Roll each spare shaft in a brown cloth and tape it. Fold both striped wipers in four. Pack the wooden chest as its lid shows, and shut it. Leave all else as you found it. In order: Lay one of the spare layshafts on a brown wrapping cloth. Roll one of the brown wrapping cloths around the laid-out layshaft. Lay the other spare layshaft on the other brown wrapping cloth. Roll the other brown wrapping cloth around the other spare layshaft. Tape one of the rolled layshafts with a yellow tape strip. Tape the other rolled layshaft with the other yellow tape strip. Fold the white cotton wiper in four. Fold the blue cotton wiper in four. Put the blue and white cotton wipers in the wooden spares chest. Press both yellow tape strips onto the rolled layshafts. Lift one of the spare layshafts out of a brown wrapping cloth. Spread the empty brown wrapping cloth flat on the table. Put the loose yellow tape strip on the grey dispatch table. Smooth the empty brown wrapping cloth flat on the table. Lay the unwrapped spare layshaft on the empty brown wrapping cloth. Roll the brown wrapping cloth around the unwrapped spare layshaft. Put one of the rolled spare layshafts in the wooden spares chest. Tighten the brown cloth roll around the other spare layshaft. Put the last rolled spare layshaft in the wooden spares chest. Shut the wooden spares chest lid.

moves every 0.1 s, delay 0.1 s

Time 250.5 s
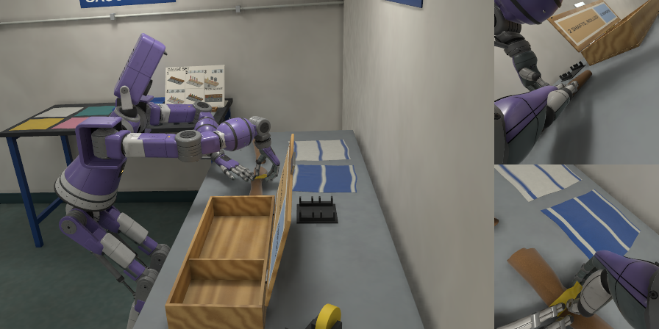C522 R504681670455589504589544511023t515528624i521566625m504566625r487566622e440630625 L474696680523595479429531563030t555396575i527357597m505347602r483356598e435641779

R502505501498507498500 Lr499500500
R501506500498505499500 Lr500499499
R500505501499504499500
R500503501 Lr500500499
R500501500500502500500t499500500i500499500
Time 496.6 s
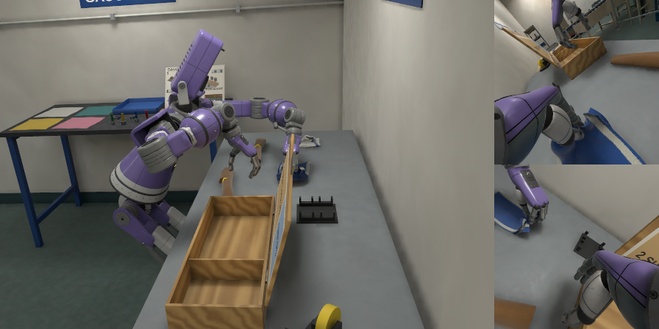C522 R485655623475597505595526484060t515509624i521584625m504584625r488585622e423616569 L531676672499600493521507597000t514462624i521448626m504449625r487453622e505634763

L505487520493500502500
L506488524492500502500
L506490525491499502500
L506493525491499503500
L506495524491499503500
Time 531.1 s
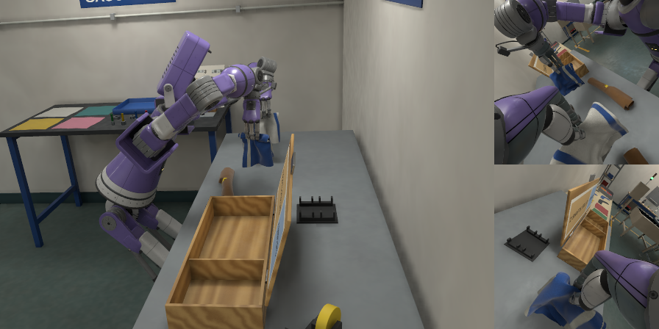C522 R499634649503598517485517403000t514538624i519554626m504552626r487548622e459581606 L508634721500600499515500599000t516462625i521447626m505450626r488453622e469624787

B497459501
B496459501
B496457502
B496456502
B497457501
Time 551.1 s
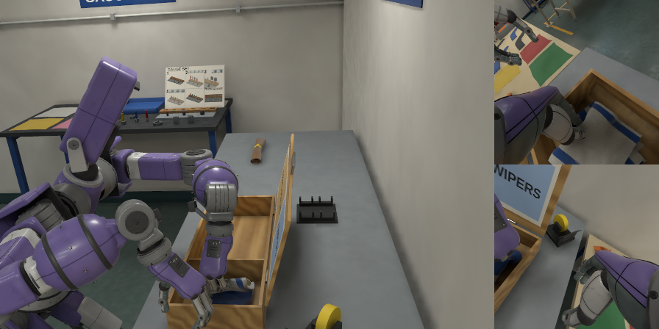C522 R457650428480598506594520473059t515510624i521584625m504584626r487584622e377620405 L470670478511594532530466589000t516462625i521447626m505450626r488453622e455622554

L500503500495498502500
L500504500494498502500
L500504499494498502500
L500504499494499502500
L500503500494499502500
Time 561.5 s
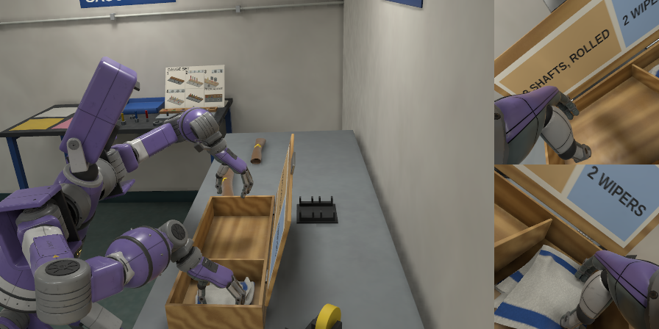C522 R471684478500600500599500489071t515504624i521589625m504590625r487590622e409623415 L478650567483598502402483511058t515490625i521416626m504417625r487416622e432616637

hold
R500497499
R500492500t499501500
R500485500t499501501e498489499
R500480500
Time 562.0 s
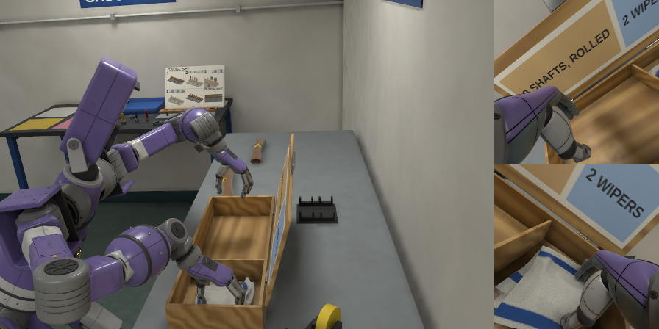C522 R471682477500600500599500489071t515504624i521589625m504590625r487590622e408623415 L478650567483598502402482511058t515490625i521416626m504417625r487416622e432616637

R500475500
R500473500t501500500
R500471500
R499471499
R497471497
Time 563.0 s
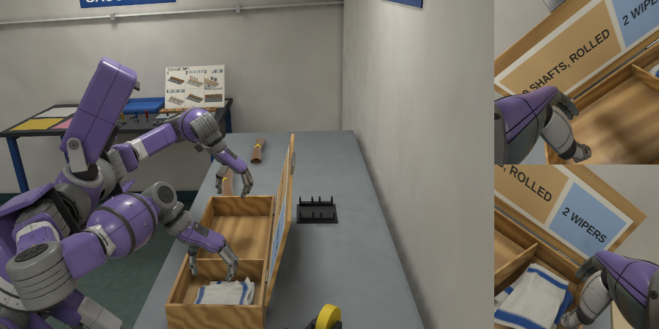C522 R468656473500600500599500489070t515505624i521589625m504590625r487590622e401613412 L478650567483598502402483511058t515490625i521416626m504417625r487416622e432616637

R498495497
hold
R500500500
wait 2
B500501500
B500503500
B499505500
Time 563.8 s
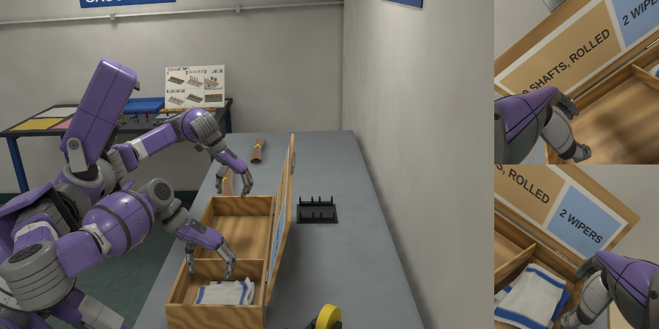C522 R467655473500600500599500489070t515505624i521589625m504590625r487590622e400613412 L478650567483598502402483511058t515490625i521416626m504417625r487416622e432616637

B499506500
B499508500
B499510500
B499513500
B498515500
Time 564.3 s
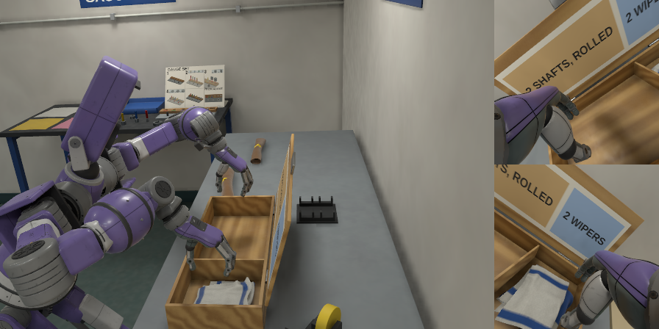C522 R467655476500600500599500489070t515505624i521589625m504590625r487590622e400613416 L478650571483598502402483511058t515490625i521416626m504417625r487416622e432616640

B498516500
B498517500
B498519500
B497521500
B497523500
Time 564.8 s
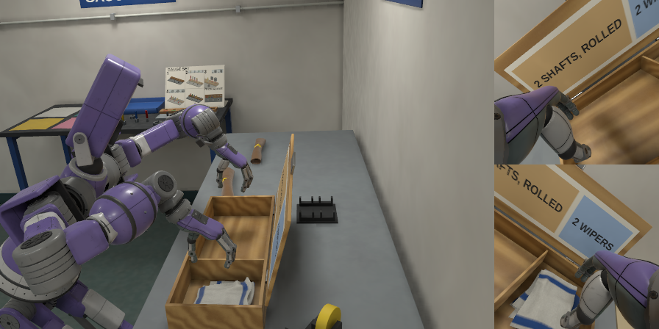C522 R467655485500600500599500489070t515505624i521589625m504590625r487590622e400613424 L478650579483598502402483511058t515490625i521416626m504417625r487416622e432616649

B497525500
B497526500
B497527500
B497529500
B496530500
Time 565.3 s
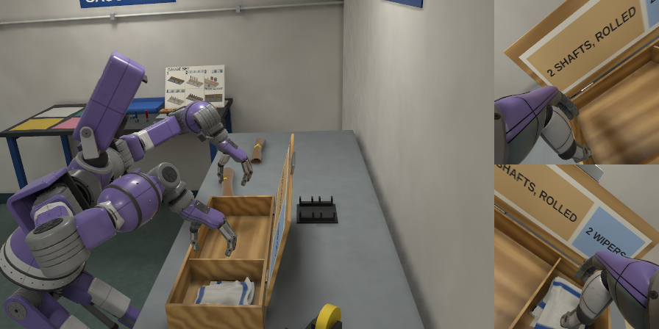C522 R467655498500600500599500489070t515505624i521589625m504590625r487590622e400613437 L478650592483598502402482511058t515490625i521416626m504417625r487416622e432616662

B496531501
B496533501
B496535500
B496536500
B496536500
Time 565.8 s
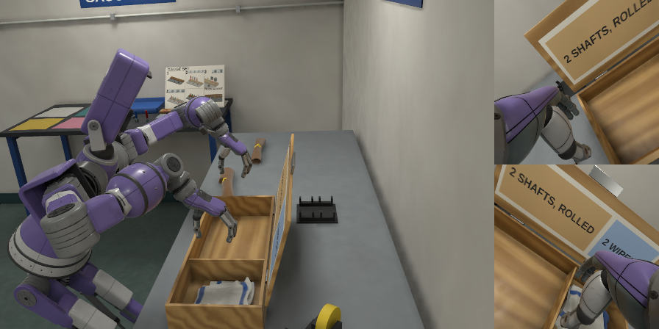C522 R467655517500600500599500489070t515505624i521589625m504590625r487590622e400613458 L478650611483598502402482511058t515490625i521416626m504417625r487416622e432616682

B496538500
B495538500
B495540500
B495541500
B495541500
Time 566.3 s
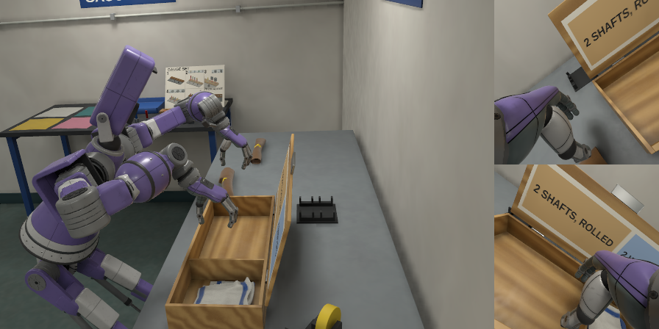C522 R467655534500600500599500489070t515505624i521589625m504590625r487590622e400613474 L478650629483598502402482511058t515490625i521416626m504417625r487416622e432616698

B495541500
B495542500
B495542500
B495543500
B495543501
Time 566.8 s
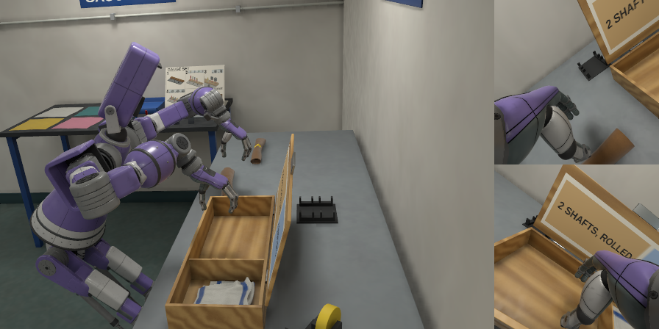C522 R467655558500600500599500489070t515505624i521589625m504590625r487590622e400613500 L478650653483598502402483511058t515490625i521416626m504417625r487416622e432616724

B495543501
B495544500
B495544500
L500500501 B495543500
B495543500
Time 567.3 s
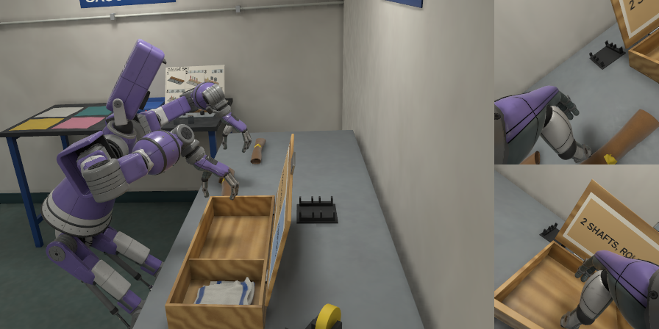C522 R467655579500600500599500489070t515505624i521589625m504590625r487590622e401613518 L478650673483598502402483510058t515490625i521416626m504417625r487416622e432616742

B495543500
B495543500
B495543500
B495542500
B495541500
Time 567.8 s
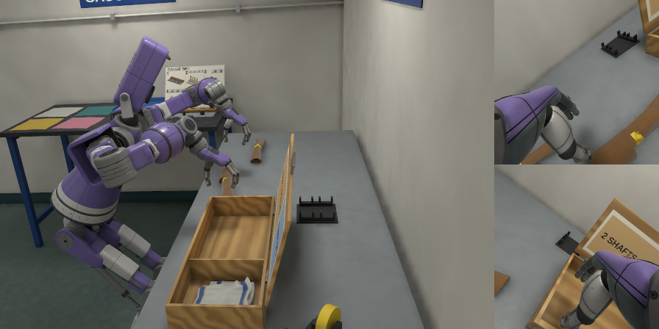C522 R467655601500600500599500489070t515505624i521589625m504590625r487590622e401613540 L478650695483598502402483510058t515490625i521416626m504417625r487416622e432616765

B495539500
B495539500
B495539501
B496538501
B496536500
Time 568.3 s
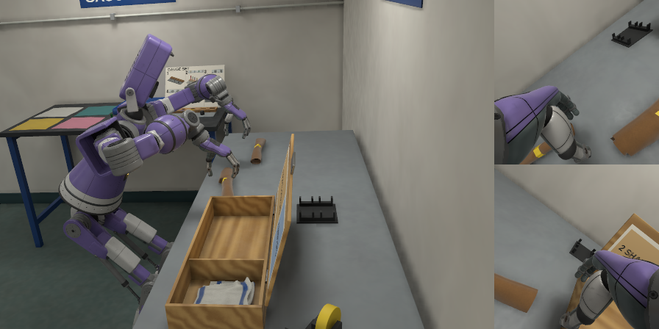C522 R467655622500600500599500490070t515505624i521589625m504590625r487590622e401613561 L477650716483598502402483510058t515490625i521416626m504417625r487416622e432616786

B496535500
B496534500
B496533500
B496532500
B496531500
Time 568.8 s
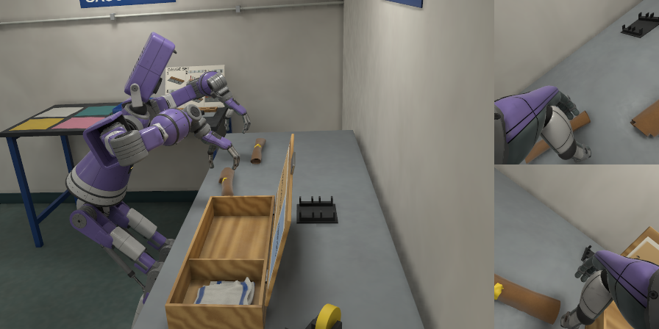C522 R467655642500600500599500490070t515505624i521589625m504590625r487590622e401613583 L477650736483598502402483510058t515490625i521416626m504417625r487416622e432616807

B497528500
B497527500
B497526500
B497525500
B497523500
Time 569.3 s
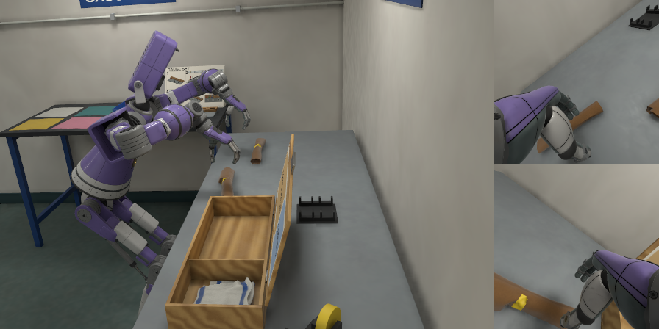C522 R467655656500600500599500490070t515505624i521589625m504590625r487590622e401613596 L478650751483598502402482510058t515490625i521416626m504417625r487416622e432616821

B498521500
B498519500
B498517500
B498516500
B498514500
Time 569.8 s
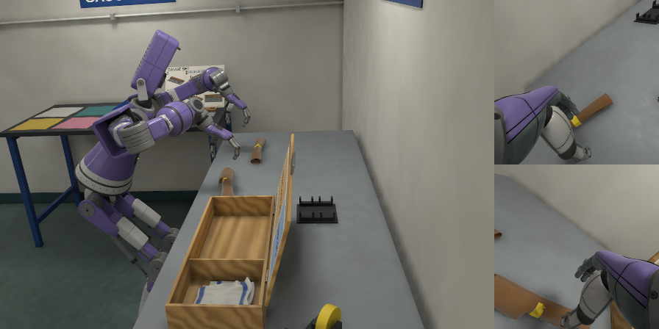C522 R467655665500600500599500490070t515505624i521589625m504590625r487590622e401613605 L478650760483598502402482510058t515490625i521416626m504417625r487416622e432616829

B498512500
B499510500
B499509500
B500507500
B500504500
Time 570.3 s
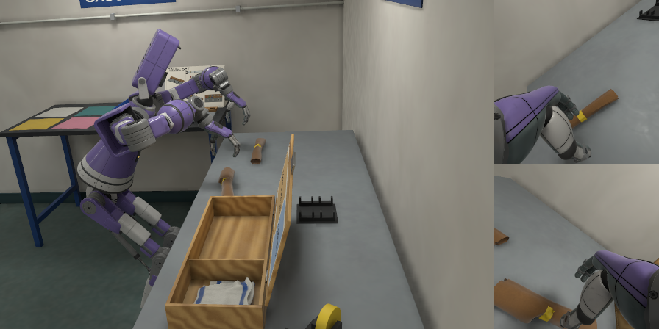C522 R467655672500600500599500490070t515505624i521589625m504590625r487590622e401613611 L477650766483598502402483510058t515490625i521416626m504417625r487416622e432616835

B500502500
hold
hold
hold
hold
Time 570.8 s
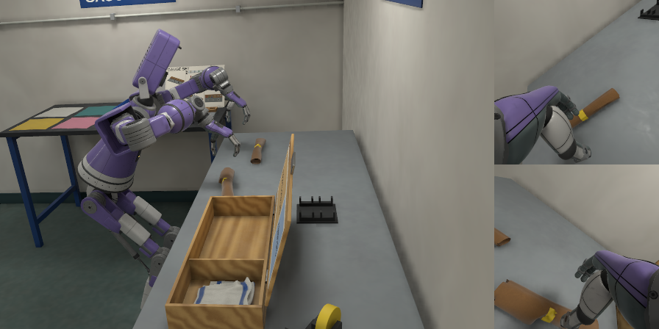C522 R467655673500600500599500490070t515505624i521589625m504590625r487590622e401613612 L477650767483598502402483510058t515490625i521416626m504417625r487416622e432616837

R499502500t500502500i500497500m500498500r500498500 L503502500
R498505500500499499500t500505500i500494500m500495500r500496500 L507503500500500499500
R498509500500498498500r500496500 L512506501
R497512500500497497500t499500500i500499500m500499500r500496500 L515508501500500498500
R497515500500497497500t500508500i500495500m500498500 L517511501499500498500
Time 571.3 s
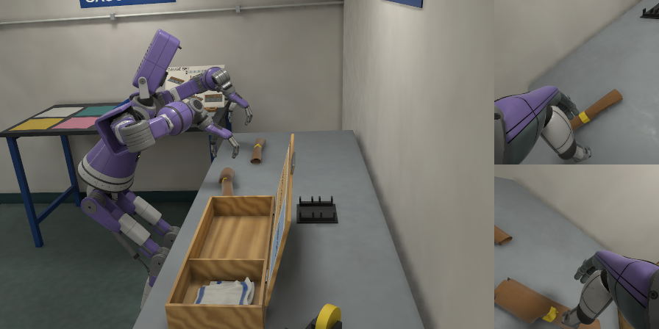C522 R467658673503600500600497492061t515508625i521584625m504585625r487586622e399615611 L482652768484599502402484510058t515490625i521416626m504417625r487416622e433617836

R496516501500497496500t500501500i500499500 L519513501499500498500
R496517501499497496500t500505500i500496500 L520516501500500497500
R497517500499496496500t500498500i500502500 L519517501500500497500
R497518500500496496500 L517518501499500497500
R497518500500497496500i500502500 L517518500499500497500
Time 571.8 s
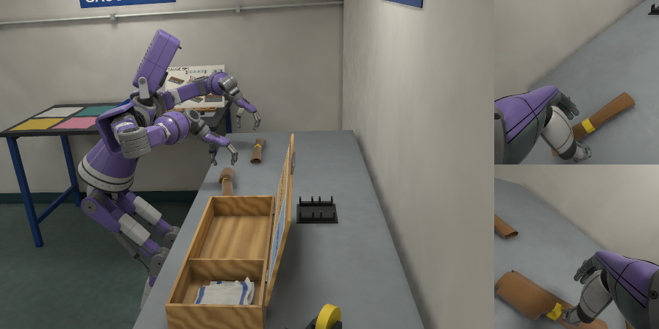C522 R465667673509600500600491498057t515511625i521583625m504584625r487584622e396620609 L492660769488599501401488511058t515490625i521416626m504417625r487416622e434621835

R498518500500497496500 L516519500
R500517500500497497500 L515520500
R500518500 L514522500500500499500e504506496
R500517500 L512522499e503505497
R501518500 L509523499
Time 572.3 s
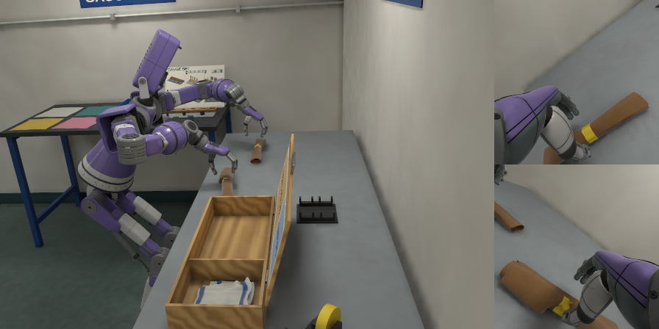C522 R465676673513599500599487502058t515510625i521583625m504584625r487584622e394624608 L499671769490600501401490510058t515490625i521416626m504417625r487416622e436625833

R501517500 L506524499499500499500
R501518500 L503525500
R502517500 L500525501
R502516500 L499523501
R502513499 L499519500
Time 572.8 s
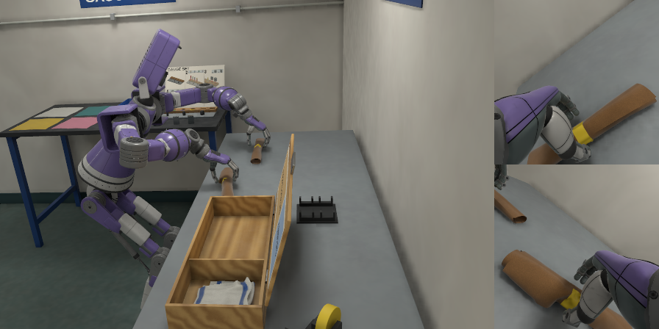C522 R466685673513599500599487502058t515510625i521583625m504584625r487584622e395628608 L501683769491600501401491511058t515490625i521416626m504417625r487416622e436630833

R502510499 L499515500
R501507500e502499500 L499511500
R501503500
hold
L500500500
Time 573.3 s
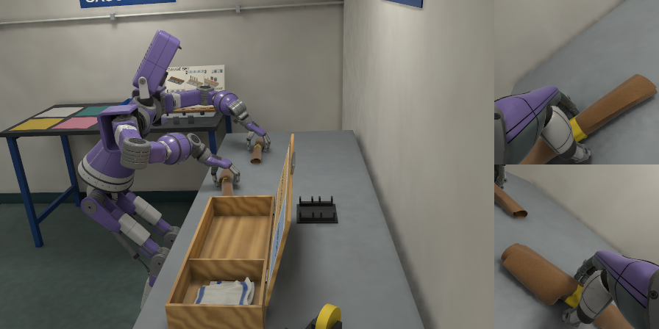C522 R466688673514599500599486502058t515510625i521583625m504584625r487584622e396628609 L500688769491600500401491511058t515490625i521416626m504417625r487416622e436632833

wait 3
Rt502514500i500491500m500491500r500493500
Rt502520501i501494502m499493502
Rt502519500i501494502m499493502
Rt501512500i501493501m500493501
Rt501507499i500490499m500491499
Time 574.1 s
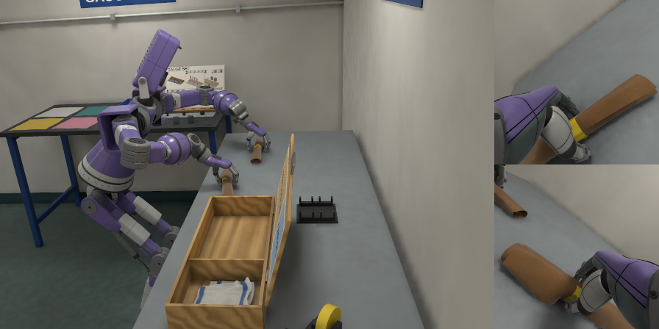C522 R466688673513599500599487502035t517526626i522576627m503577628r487578622e396628609 L500688769491600500401491511058t515490625i521416626m504417625r487416622e436632833

Ri499489499m501490499
Ri499489499m500490499
Rm500489498
R499501500i500488498m500489497
Rm501489497
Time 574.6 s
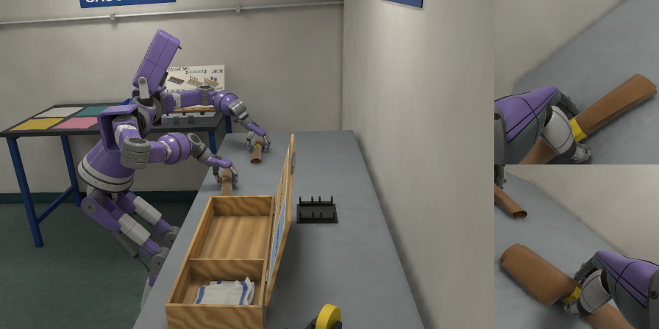C522 R467688673514599500599486502034t517522626i521571627m503571628r487577622e396628609 L500688769491600500401491511058t515490625i521416626m504417625r487416622e436632833

hold
hold
Lt501492500i500507500m500507500r500507500
Rm500492498 Lt502481500i501507501m499506502
Lt502481500i501507501m499507502
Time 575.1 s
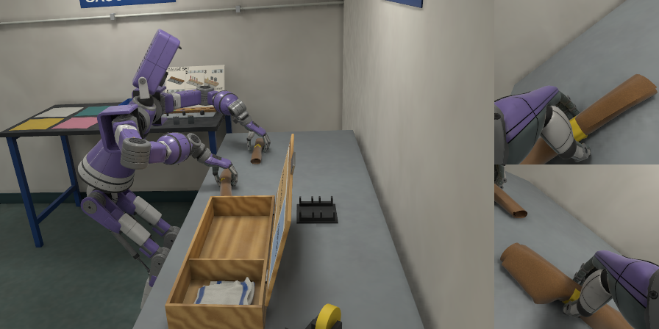C522 R466688673514599500599486502034t517520626i522569627m504569627r487577622e396628609 L500688769491600500401491511051t516486625i521420626m504420626r487419622e436632833

Lt502485500i501507501m499507501
Li500508500m500509500
Li500509500m500510499
Li499510499m501510498
Li499511499m501511498
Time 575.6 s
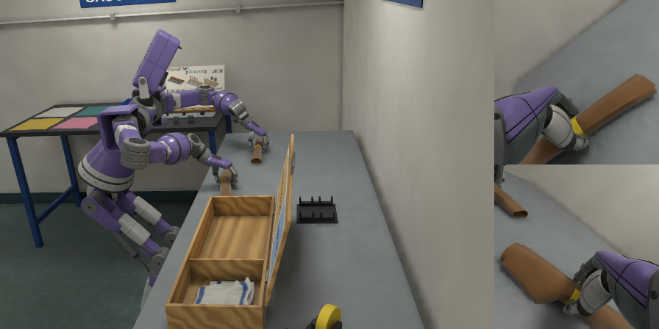C522 R466688673513599500599486502034t517520626i522569627m503568627r487577622e396628609 L501688769491600500401491511034t517476626i522427627m503427628r487423622e436632833

Li499511498
Li500511498m500511498
Li500511498
hold
hold
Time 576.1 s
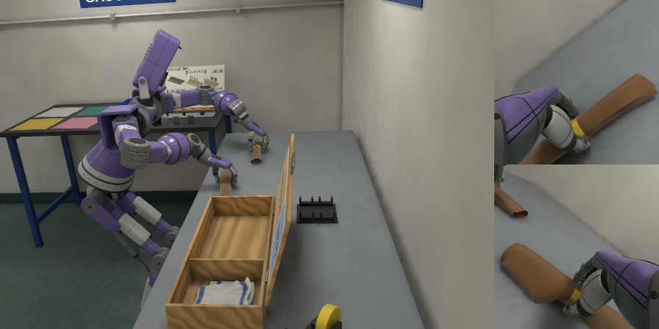C522 R466688673514599500599486502034t517520626i522569627m503568627r487577622e396628609 L501688769491600500401491511033t518479626i522430627m504431628r487423622e436632833

R500499500 L499499500
R500497500 L499497500
R500495500 L499495500
R500493500500500499500 L499493500
R500490500 L499490500
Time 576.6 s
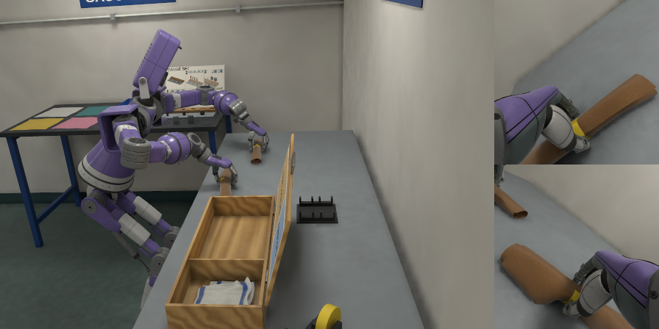C522 R466687673513599500599487502035t518519627i522568627m503568627r487577622e396628609 L500687769491600501401491511034t518480627i522430627m503431628r487423622e436632833

R499490500 L500489500
R499492500 L500490500
R499494500 L500492500e501493499
L500494500t499487498
Ri499495499
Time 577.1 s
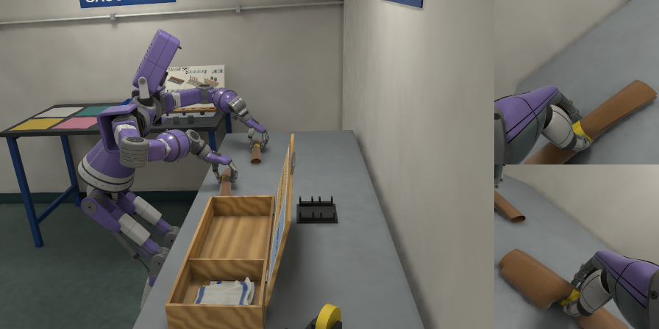C522 R466684673514599500599486502028t517523626i522565626m504565627r487577622e395627608 L500683769491600500401492511025t518475626i522435626m504436627r487423622e436629833

Lt500492498
hold
hold
R500500500
L499502500
